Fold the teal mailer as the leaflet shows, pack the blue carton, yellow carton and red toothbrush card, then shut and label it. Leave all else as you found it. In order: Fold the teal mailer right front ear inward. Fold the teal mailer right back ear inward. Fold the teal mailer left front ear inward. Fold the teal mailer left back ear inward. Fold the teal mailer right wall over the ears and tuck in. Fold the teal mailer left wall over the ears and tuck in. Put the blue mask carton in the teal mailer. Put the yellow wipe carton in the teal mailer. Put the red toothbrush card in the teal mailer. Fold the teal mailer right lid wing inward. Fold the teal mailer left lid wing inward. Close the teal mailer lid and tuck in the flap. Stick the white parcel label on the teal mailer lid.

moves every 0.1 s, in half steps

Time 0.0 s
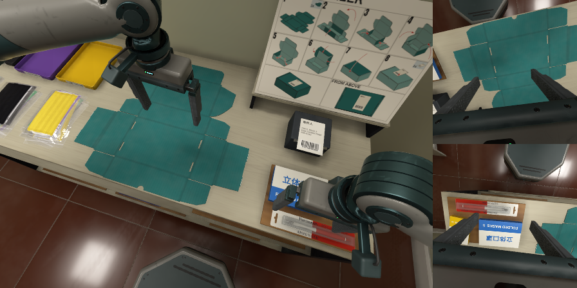C564 R553624261500600500406500534128e619571210 L473606321500600500406500534128e391551302

R499498497 L499498497
B498503501
B494512502
B488524503
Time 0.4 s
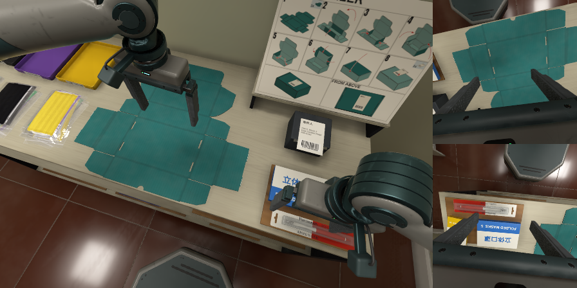C564 R550625261499600500406499534128e617571210 L470606321499600500406499534128e388551301

B483536505
B478545507
B475551508
B473555509
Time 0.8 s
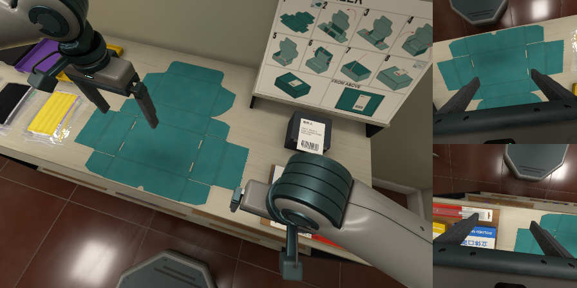C564 R525624261500600500405500532128e596571211 L443606319500600500405500532128e365551298

B473555509
B473553508
B476549508
B479542507
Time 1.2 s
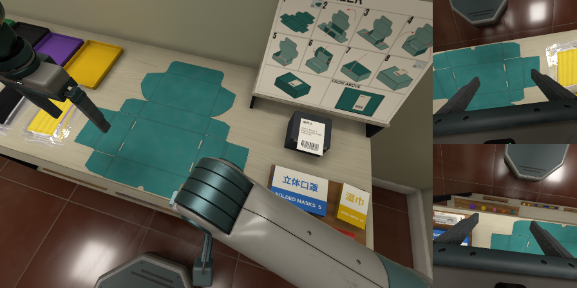C564 R497624259500600500405500530128e569571211 L414606315500600500404500530128e337551292

B484532505
B490521503
B496510502
hold
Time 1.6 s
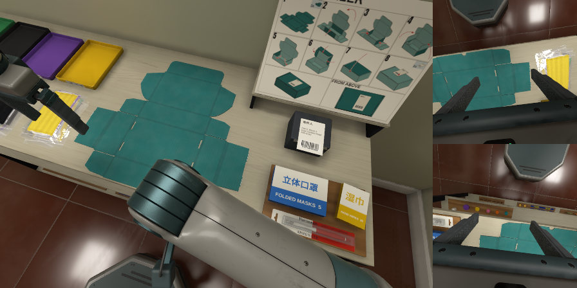C564 R488624259500600500404500529128e557571211 L405606314500600500404500529128e324551290

hold
hold
hold
hold
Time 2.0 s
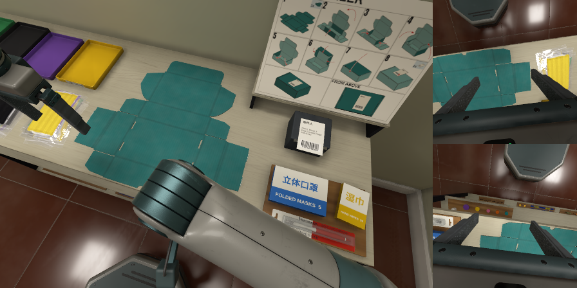C564 R489624259500600500404500529128e557571211 L405606314500600500404500529128e324551290

R498498499
hold
hold
hold
hold
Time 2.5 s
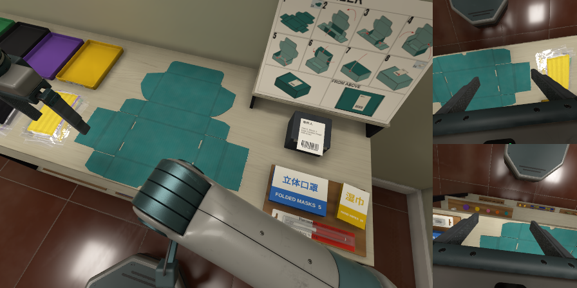C564 R489624259500600500404500529128e557571212 L405606314500600500404500529128e324551290

R510498514500468500476 L540514506
R522498532500434500460 L584528516
R534500547500408500467 L619542525
R538500553500398500468 L634548529
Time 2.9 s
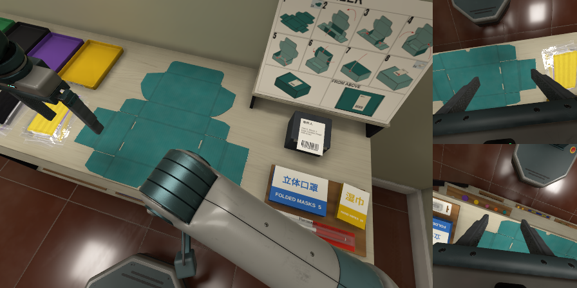C564 R491624263500600500400500503080e557573212 L415610316500600500404500529128e334552293

R538500553500394500500 L637548528e638522519
R536498552503392499477 L635548527
R534500551503394499500e495516513 L628552524503502499500
R534502551503398499484 L618562523
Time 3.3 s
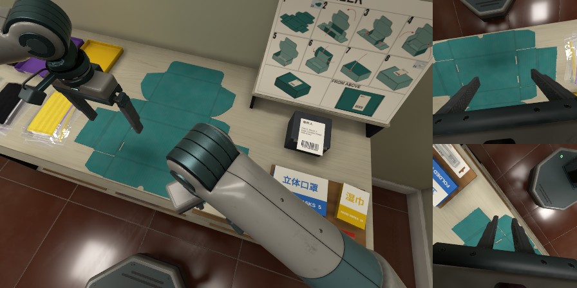C564 R497625272500600499415499448033e557577215 L436618321499600499404500529128e355556295

R531506548503406499500 L592578517
R527514542501414498483e493508514 L565592514
R524534539501422498500e497514509 L538608508
R523556536501428498500 L518618504
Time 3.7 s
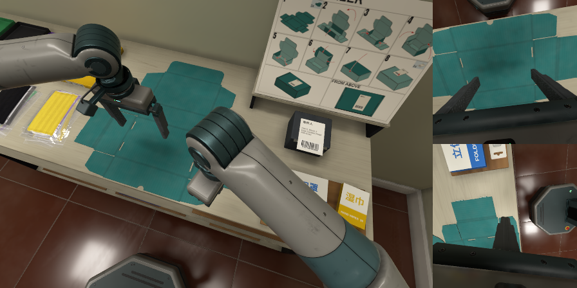C564 R502627279500600500449500414000e556578216 L449631324499600499404499530128e368564297

R516590525502448501500 L504624501e505570515
R510612514502468501500 L500620500e506564513
R502594505 L499598497
R500556500 L499574497
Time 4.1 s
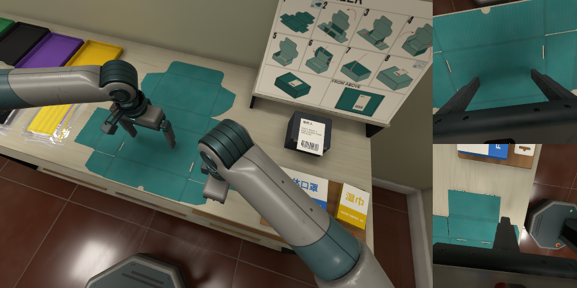C564 R505642282499600500470499405000e557586216 L450650324499600500404499530128e369574299

L497556497
L496544499
L496538499
hold
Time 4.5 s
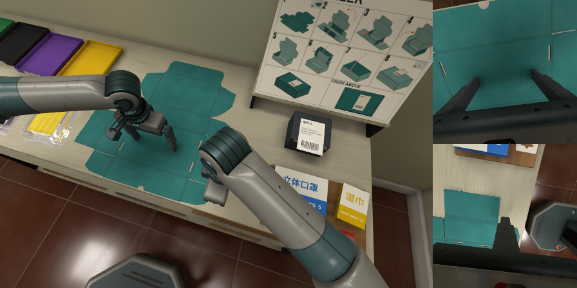C564 R504645282500600500471500404000e557587216 L450654324500600501404500530128e369576299

hold
hold
hold
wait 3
R497498503
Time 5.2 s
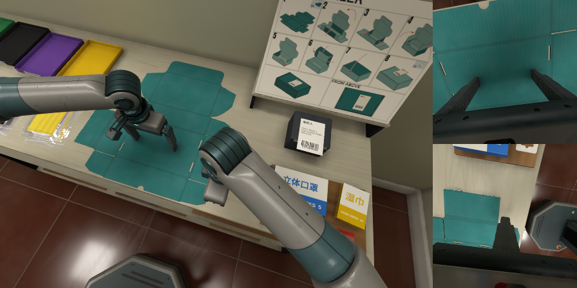C564 R504645282500600500471500404000e557588216 L450654324500600501404500530128e369577299

hold
hold
hold
R499528504
R500556504
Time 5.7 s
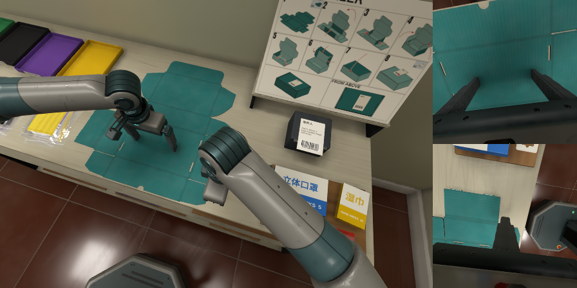C564 R504645282500600501471500404000e557588216 L450654324500600500404500530128e369577299

R500566504
R502554505
R504532512
R505514521
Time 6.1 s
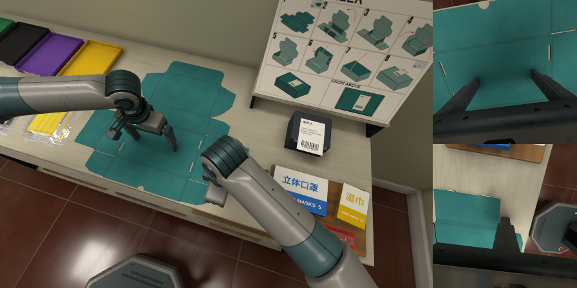C564 R505654283499600500471500404000e557593217 L450654324500600500404500530128e369577299

R503498520
R501484515
R500474513
R496462511
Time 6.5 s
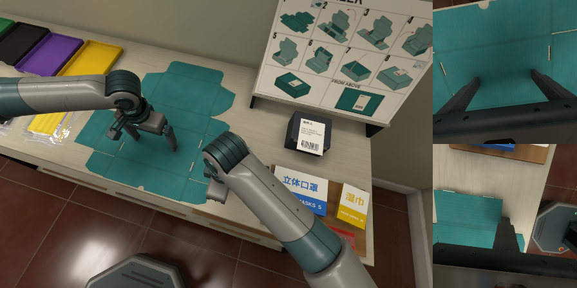C564 R505653285499600499471499404000e556592218 L450654324500600501404500529128e369577299

R491452512
R485442511
R478436513
R468432516
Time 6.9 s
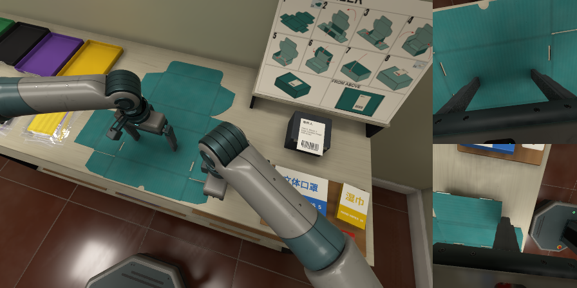C564 R504646285500600499471499404000e555589220 L450654324500600501404500529128e369577299

R461432518e476456530
R454436519e473458533
R454444521
R455452517503504499500
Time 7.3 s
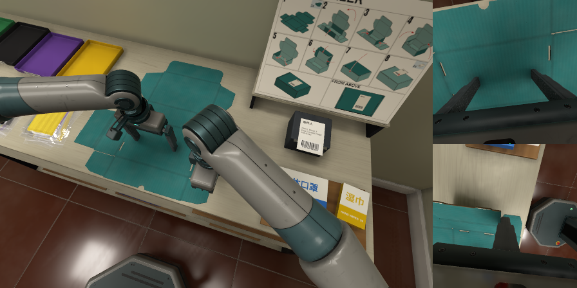C564 R498637287500600499471499404000e551583224 L450654324500600501404500529128e369577299

R465464496503520499500
R476472472503538499500
R491484462502560501500
R503494469500576500500
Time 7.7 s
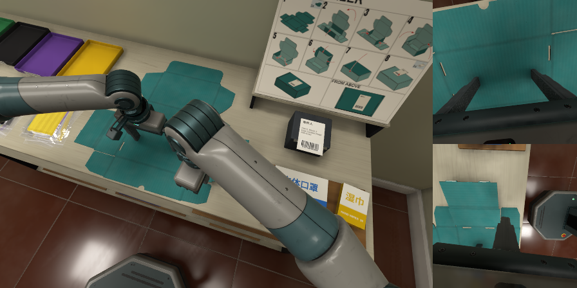C564 R493631285500600500456500410000e550580225 L450654324500600501404500529128e369577299

R510502480500588500500
R514504486500594500500
R515506489499596502500e514494480
R515506489499596502500
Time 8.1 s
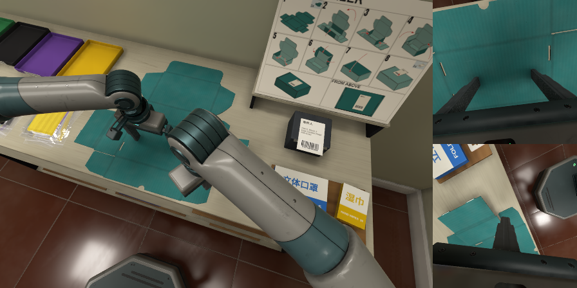C564 R495632282500600501419501442000e553579222 L450654324500600501404500529128e369577299

R514508490499592502500
R512508490500586500500
R512508492498578499500
R509514493498572499500
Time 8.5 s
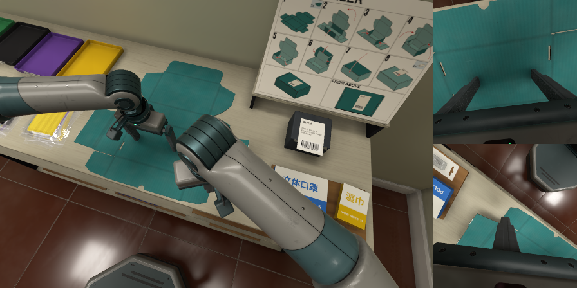C564 R497633280500600501401500486000e554579219 L450654324500600501404500529128e369577299

R508538495500572500500
R507568494500572500500e511526489
R504596495500556500500e509542493
R501608498e505546498
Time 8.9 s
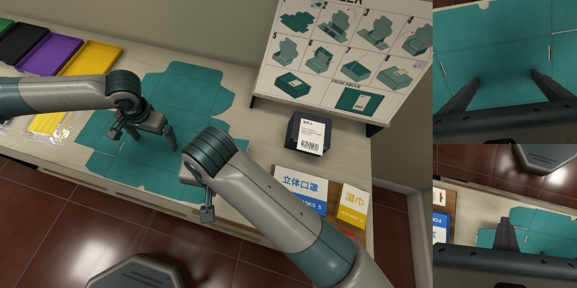C564 R499641279500600500403500524000e556582217 L450654324500600501404500529128e369577299

R497596501e501546503
R495572502
R487542506
R481518506
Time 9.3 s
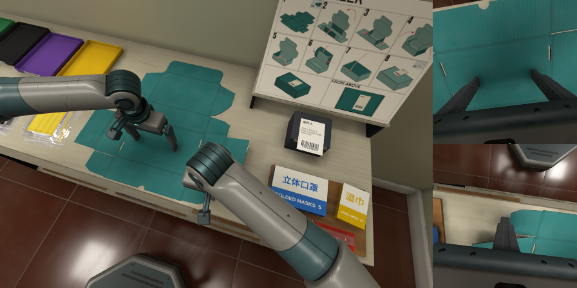C564 R499654279500600500404500530000e556588218 L450654324500600501404500529128e369577299

R480488508
R481464506501500503500
R474446507504500512500
R466438511507498522500
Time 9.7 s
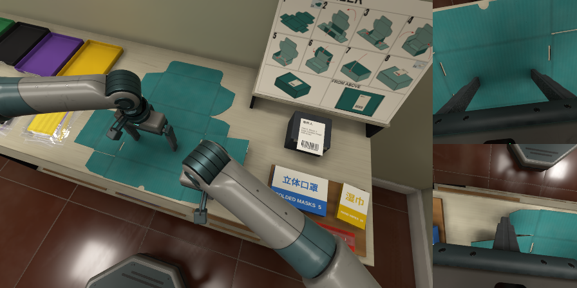C564 R497651279500600500405500530000e555587219 L450654324500600501404500529128e369577299

R454440515509498533500
R439446520511498540500
R413454527514500544500
R391470536514500544500e497522507
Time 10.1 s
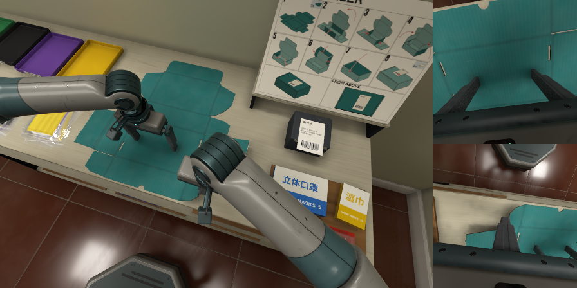C564 R492642281486599505406485529000e557586216 L450654324500600501404500529128e369577299

R374502540e477522538
R371538542503500514500
R389556535499500497500
R411568527495500485500
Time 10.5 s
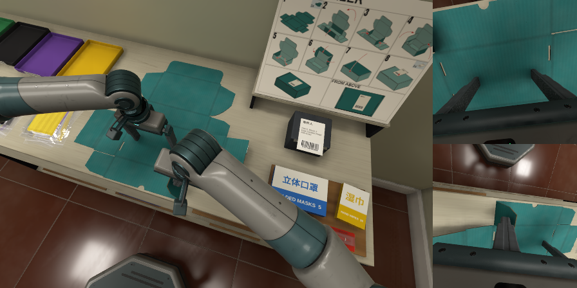C564 R471643287472596508409471528000e551589225 L450654324500600501404500529128e369577299

R442566519494500481500
R466556511494500481500
R485534505497500486500
R495512502
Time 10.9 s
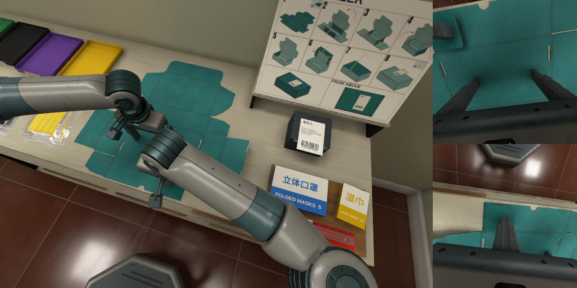C564 R464652290481598506406480529000e543590234 L450654324500600501404500529128e369577299

R500466500498500493500
R504422500497500490500
R509386503498500489500e481422512
R518378509496500488500e479416509
